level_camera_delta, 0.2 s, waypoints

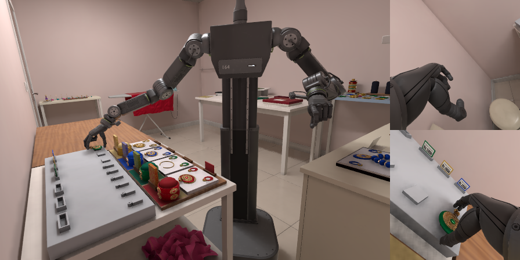R -532 360 1068, -12 99 -10, -78 -15 -61, 71, tips 13 -2 104, 20 81 105, 5 81 105, -8 34 55, -18 33 50. L 369 195 667, -13 93 -35, 33 37 87, 32, tips 13 -9 91, 13 -70 92, 6 -37 62, -8 -34 55, -18 -33 49. Base. Camera 378, -1 27 96, 100 5 0

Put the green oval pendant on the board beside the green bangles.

R500500500500500500487t500507500i500494500m500494500r500500500l500500499 L501500500501500500499t500500501i500500500m500500500r500499500l500500500 B501500500
